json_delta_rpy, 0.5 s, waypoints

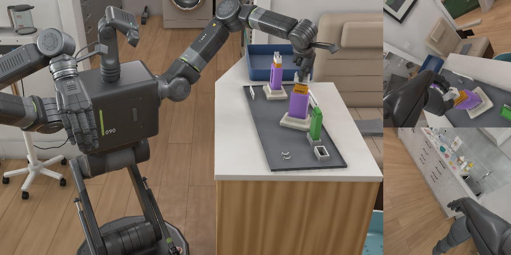R 432 -175 306, 0 0 -100, 100 0 0, 96, tips 15 -12 123, 21 106 124, 4 106 125, -13 107 122, -28 104 102. L 261 634 203, -12 -7 -99, 56 -83 -1, 17, tips 15 -30 124, 24 -62 125, 6 -62 126, -10 -42 56, -22 -42 51. Base. Camera 1357 -330 862, -77 37 -52, 44 90 -3

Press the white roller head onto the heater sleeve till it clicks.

{"right": {"position": {"x": -1.1, "y": 1.1, "z": 0.7}, "rotation": {"roll": 0.1, "pitch": -0.1, "yaw": 0.0}}, "left": {"position": {"x": 1.4, "y": -1.8, "z": -2.9}, "rotation": {"roll": -0.2, "pitch": -0.1, "yaw": 1.1}, "grip": 0.02, "thumb": {"thumb_x": 2.0, "thumb_y": -19.1, "thumb_z": -6.5}, "index": {"index_x": -1.5, "index_y": 9.4, "index_z": -3.1}, "middle": {"middle_x": -0.6, "middle_y": 9.1, "middle_z": -3.6}, "ring": {"ring_x": -0.5, "ring_y": 0.5, "ring_z": 0.1}, "little": {"little_x": 0.4, "little_y": 0.0, "little_z": -0.1}}, "base": {"forward": -0.1, "left": 0.0, "turn_left": 0.0}}
